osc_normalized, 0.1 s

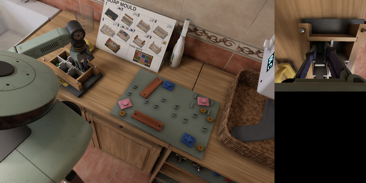R 539 224 61, -1 0 -100, -100 3 1, 20. Base. Camera 71 -371 911, 50 27 -82, 56 -82 7

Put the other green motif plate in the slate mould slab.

[0.000, 0.000, 0.000, 0.000, 0.000, 0.000, 0.49, 0.000, 0.000, 0.000]
